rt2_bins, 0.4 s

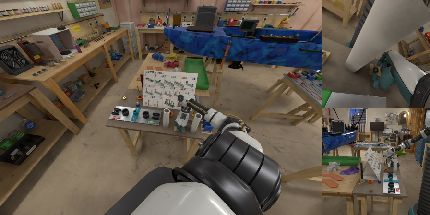R 267 -452 868, 0 0 -100, -43 90 0, 15, tips 17 26 106, 17 68 107, 6 43 74, -10 40 66, -22 39 60. Base. Head -41 47. Camera 51 -59 1546, 51 -45 -73, -66 -75 0

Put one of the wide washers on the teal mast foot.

0 128 128 128 128 128 128 233 129 132 128 129 125 128 128 128 128 128 128 128 128 128 128 128 128 128 128 128
